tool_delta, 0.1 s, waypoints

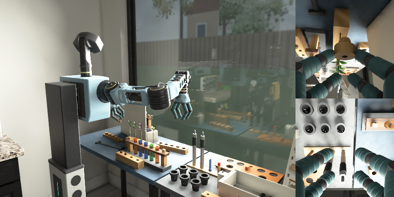R 181 333 1262, 0 100 0, -71 0 71, 28, tips 18 -23 131, 19 22 131, -19 22 131, -19 -22 131. L -217 461 1749, 54 75 -38, 58 0 81, 23, tips 19 19 131, 19 -20 131, -19 -12 129, -19 12 129. Base. Camera 673, 0 18 98, 100 2 0

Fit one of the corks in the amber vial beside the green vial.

R500499500500500500501t500499500i500500500m500500500r500499500 L423420555503499503485t500498499i500504499m500496501r500504501 B501501500
